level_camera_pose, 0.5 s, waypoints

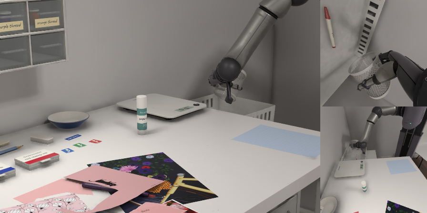R 219 408 1735, 55 47 69, -78 0 62, 76, tips 13 -8 104, 17 81 106, 3 80 106, -11 79 102. Camera 418, 0 26 96, 100 1 0
R555602684555547569422500562076t500500500i500500500m500500500r500500500

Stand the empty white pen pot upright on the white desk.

R554588676545576546417517554060t499517503i500491501m500494500r500496500
